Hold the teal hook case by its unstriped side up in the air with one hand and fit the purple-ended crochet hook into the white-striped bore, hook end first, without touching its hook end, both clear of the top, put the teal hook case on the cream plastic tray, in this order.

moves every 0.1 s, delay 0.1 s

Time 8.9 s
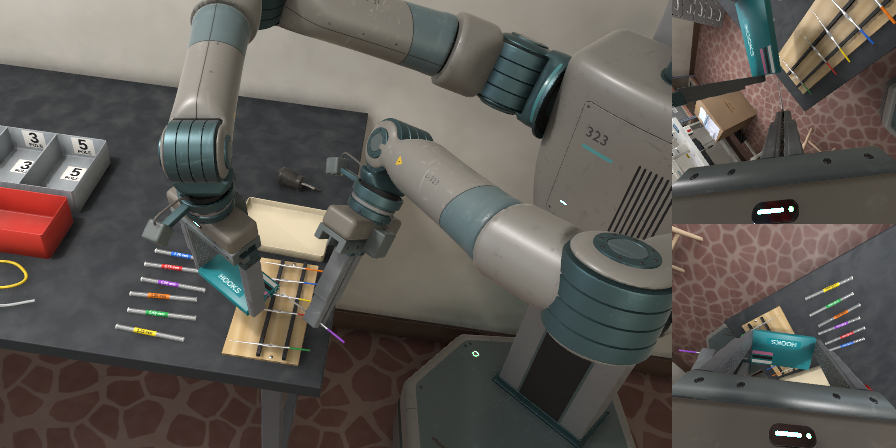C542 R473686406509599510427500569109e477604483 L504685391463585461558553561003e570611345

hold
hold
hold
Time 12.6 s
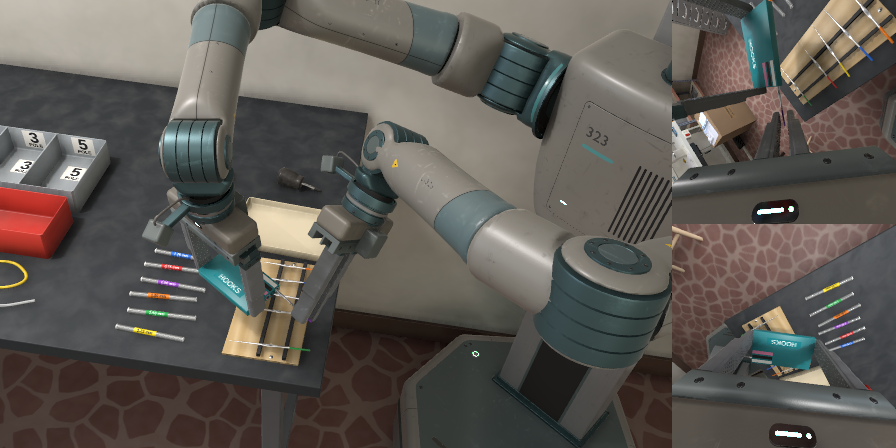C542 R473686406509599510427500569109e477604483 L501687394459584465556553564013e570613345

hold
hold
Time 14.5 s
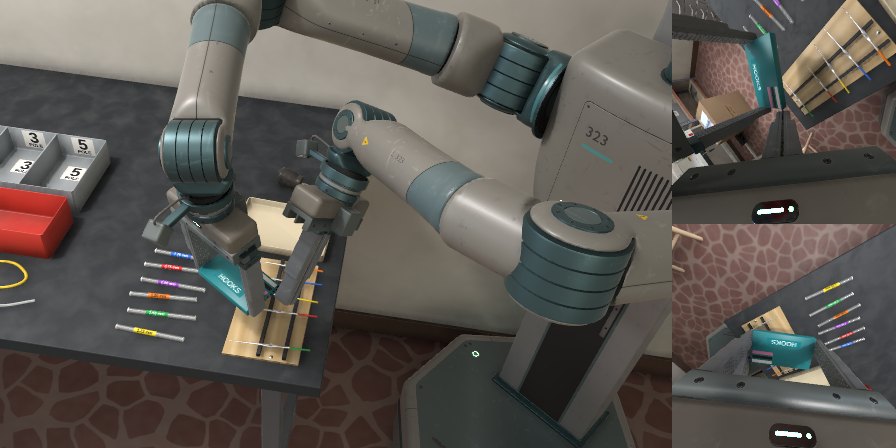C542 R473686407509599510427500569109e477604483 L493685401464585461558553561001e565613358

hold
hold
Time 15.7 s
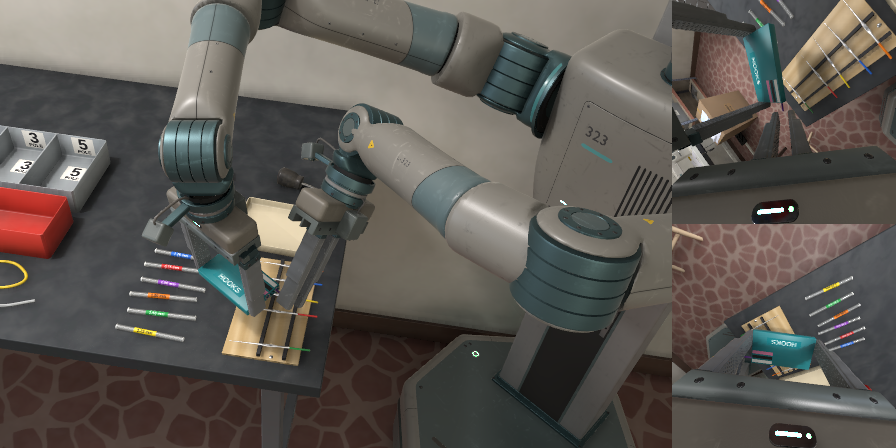C542 R473686407509599510427500569109e477604483 L496685398464585461558553561016e566613355

R508503521499494501500 L540482460500500500540
R512506534498490501500 L541478459500500500540
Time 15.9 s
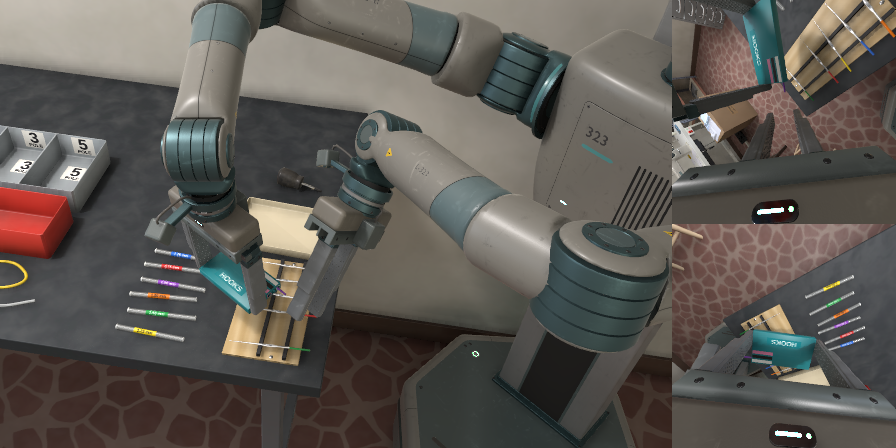C542 R474686408509599510426500567109e477604484 L502683392463584461558553561050e569611349

R516508544497487502500 L541475461500500500540
R519510551497485501500 L535478466500499499540
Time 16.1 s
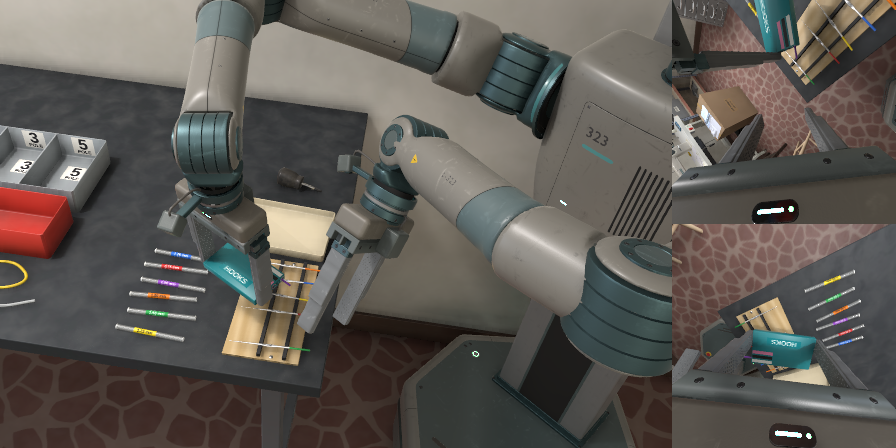C542 R475688414508599509422500563109e477605489 L509680386463584461558554561090e573608341

R520510554497484501500e512513559 L528482473500499499523
R520511554497484501500 L518489483
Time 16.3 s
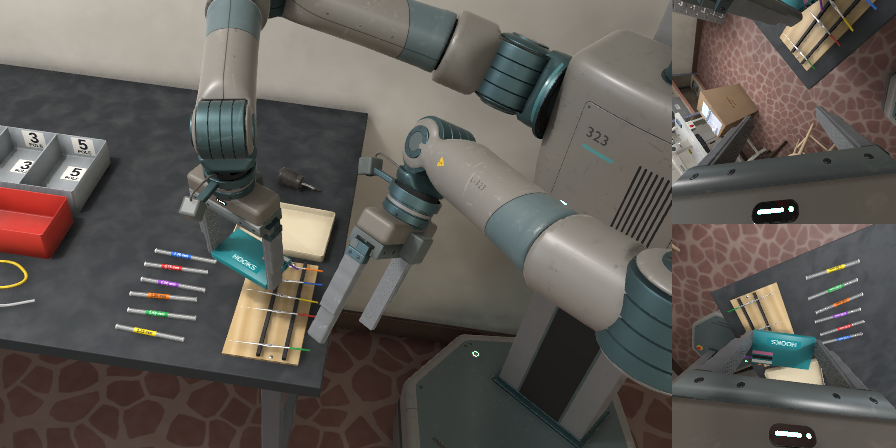C542 R478689423506600508417501556109e478608499 L515676380463584461558554561127e579605334

R520511554497484501500
R521511554497484502500
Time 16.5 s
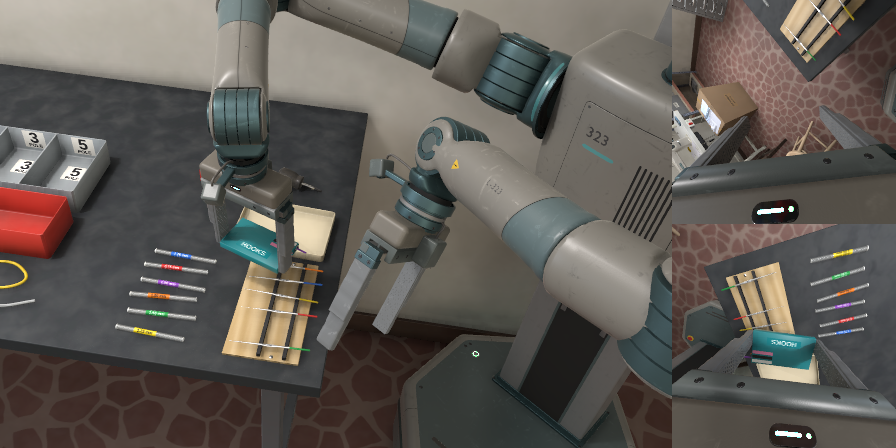C542 R480691432505600506412501548109e480610509 L518674378463585461558553562128e582604331

R521512554497484502500
R520513552497485502500
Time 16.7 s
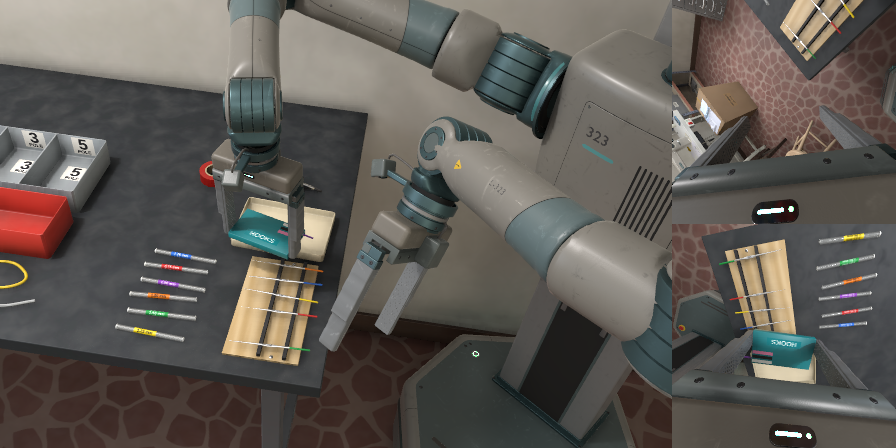C542 R483693441503600504408501539109e483614519 L518674377464585461558553562128e582603330

R518515548497486501500
R516518541498488501500
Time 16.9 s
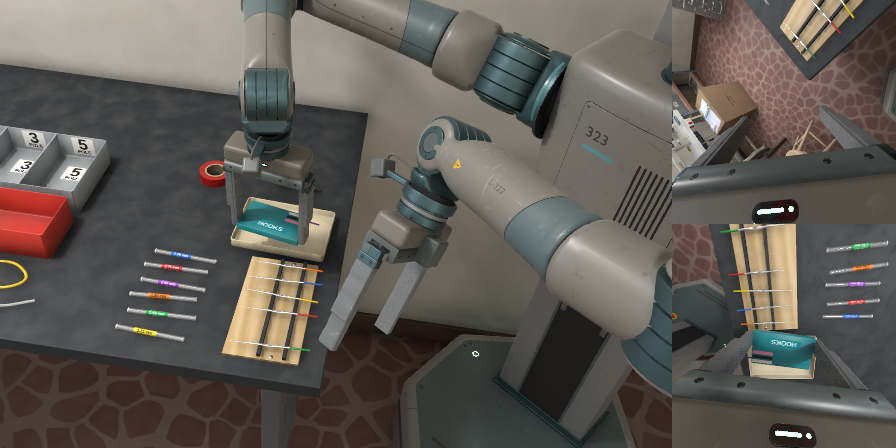C542 R486696449502600502405501531109e487619530 L518674378464585461558553562128e582603330

R513521533499490501500
R510520524499493501500
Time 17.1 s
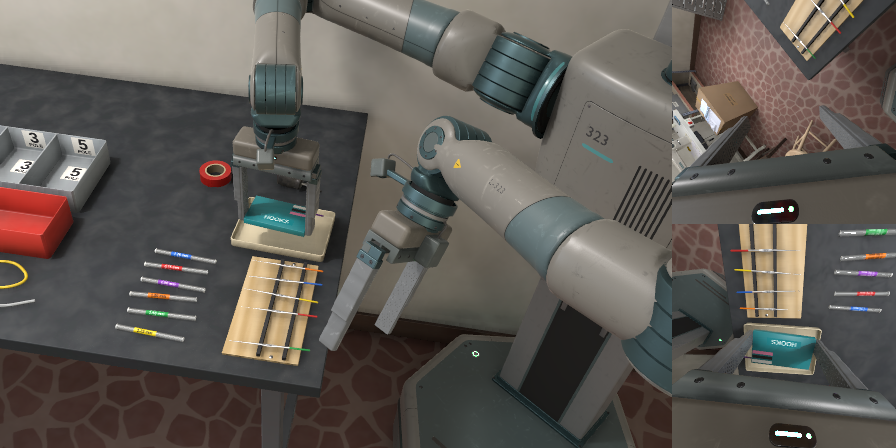C542 R488699456501600501403501524109e491624539 L518674378464585461558553562128e582603330

R507516515500495500500
R504509508
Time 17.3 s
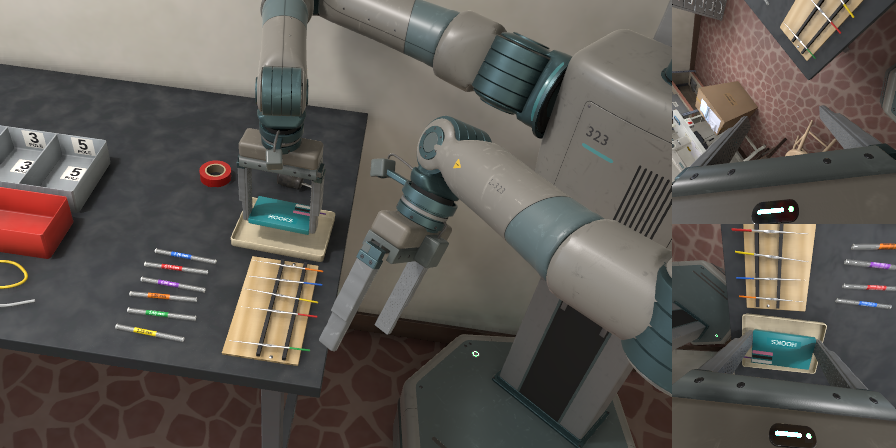C542 R489703460501600500402500520109e494627543 L518674378464585461558553562128e582603330

hold
hold
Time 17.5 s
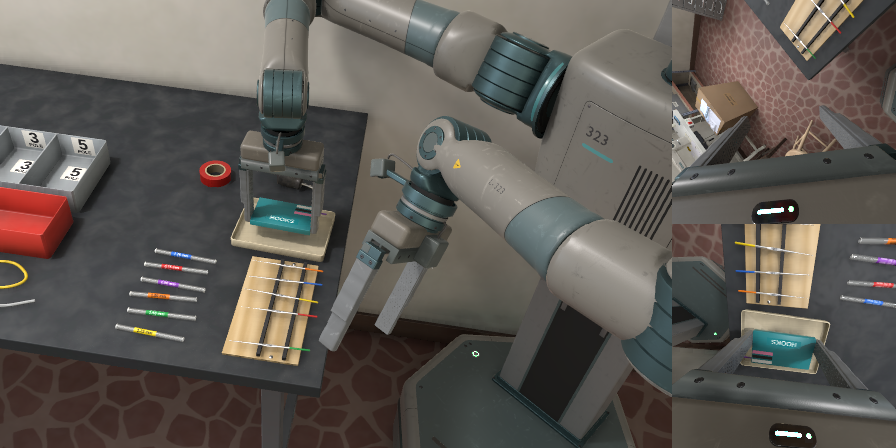C542 R489704462501600500402501519109e496629545 L518674378464585461558553562128e582603330

hold
R502501500
R501505500499500501500
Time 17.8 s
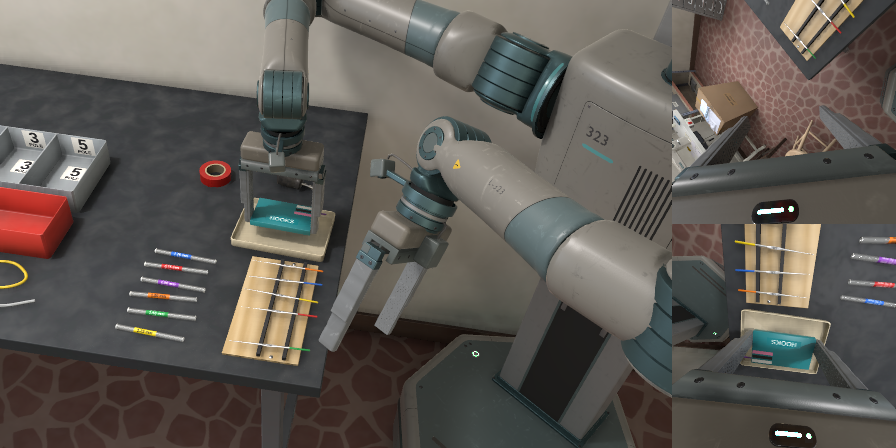C542 R489704462501600501402501519109e496629545 L518674377464585461558553562128e582603330

R501511500
R501515501
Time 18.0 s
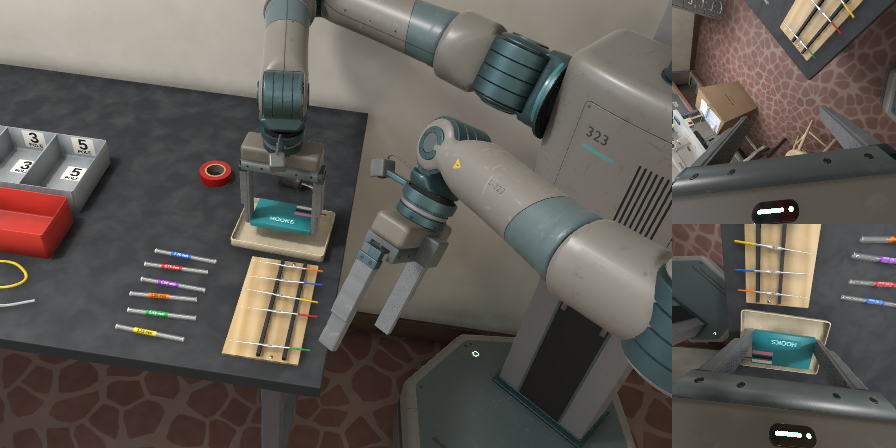C542 R489705462501600500402501519109e496629545 L518674378464585461558553562128e582603330

R501516501
R501514501
